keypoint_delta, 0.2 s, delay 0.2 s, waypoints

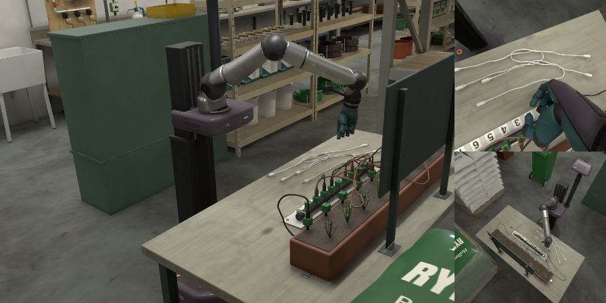R 408 692 1763, -27 78 -56, 7 60 80, 6, tips 17 32 106, 18 62 108, 6 43 74, -10 40 66, -21 39 59. Base. Camera 845, -2 38 93, 100 6 0

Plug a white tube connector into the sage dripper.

R479518470477501516464490511t500500500i500500500m500500500r500500500l500500500 B500500500
